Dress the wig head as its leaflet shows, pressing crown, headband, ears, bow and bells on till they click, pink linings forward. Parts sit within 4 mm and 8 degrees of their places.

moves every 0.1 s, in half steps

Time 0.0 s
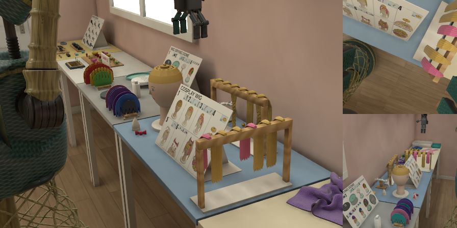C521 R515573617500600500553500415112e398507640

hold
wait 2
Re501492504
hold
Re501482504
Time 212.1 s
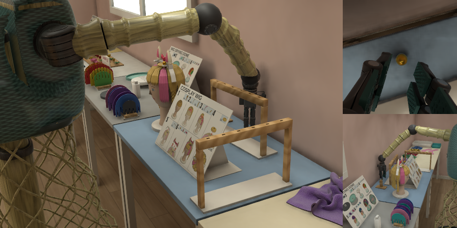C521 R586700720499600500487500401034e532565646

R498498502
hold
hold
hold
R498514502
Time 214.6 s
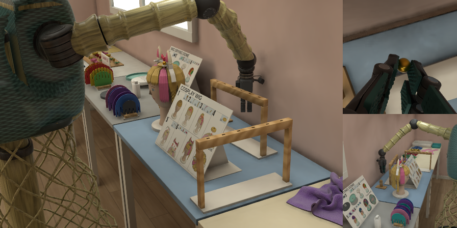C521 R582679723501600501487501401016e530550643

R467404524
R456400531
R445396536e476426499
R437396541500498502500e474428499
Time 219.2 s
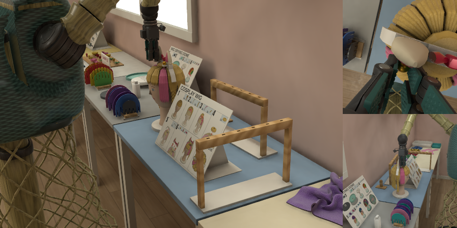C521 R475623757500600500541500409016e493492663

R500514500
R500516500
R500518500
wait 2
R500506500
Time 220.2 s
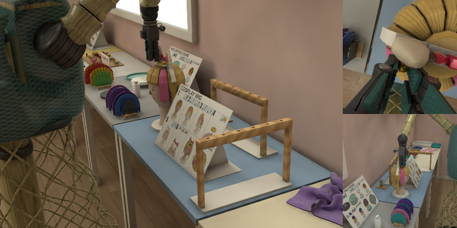C521 R475623757500600500541500409016e493492664

hold
hold
R500498500500500500511
R500496500
R498480500e501496490
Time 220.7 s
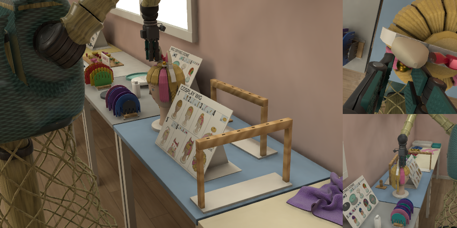C521 R475623757500600500541500409027e493492663

R498464500e498490480
R497454490e495482471
R493452477e493474461
R487444454e491466440
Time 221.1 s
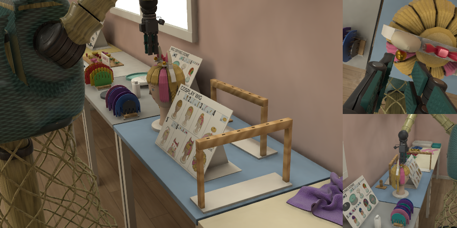C521 R474614755500600500541500409027e492488657

R482440431500500500540e490460420
R477444407500500500540e487458404
R473454390498500500540e487462394
R473466388498500502537e487470392
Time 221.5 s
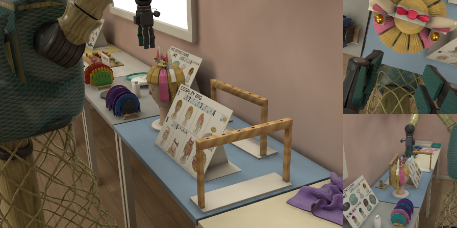C521 R469602736501600501541500409067e489479637

R475476394e488478398
R482486419e491488422
R488492446498500500500e496494451
R493496475
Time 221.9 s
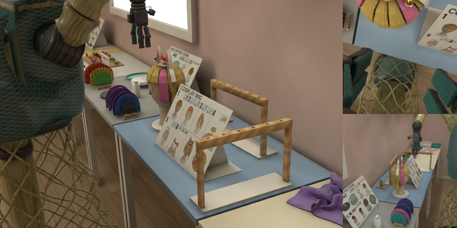C521 R465598718500600501541501409080e487476619

hold
hold
hold
R500500500
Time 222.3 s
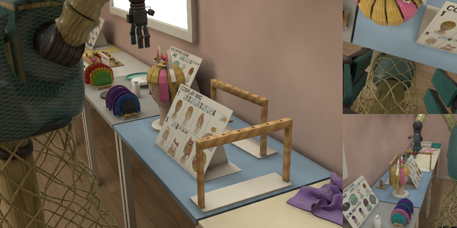C521 R465598717500600500541500409080e487475619

hold
hold
hold
hold
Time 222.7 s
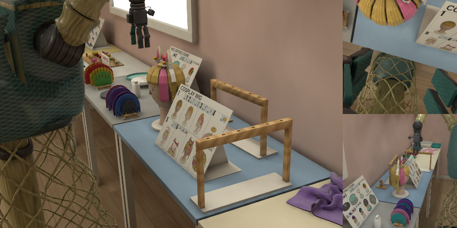C521 R465598717500600500541500409080e487475619

hold
hold
hold
hold
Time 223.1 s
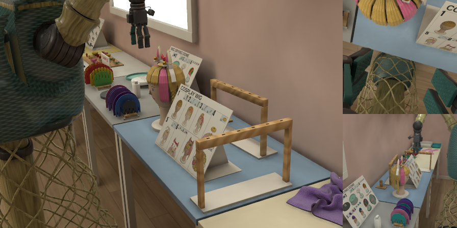C521 R465598717500600500541500409080e487475619

hold
hold
hold
hold
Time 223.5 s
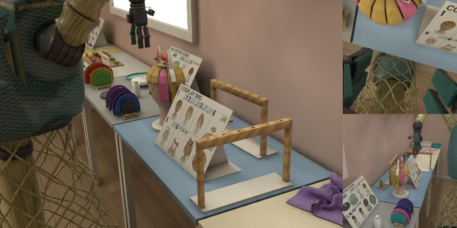C521 R465598717500600500541500409080e487475619

done
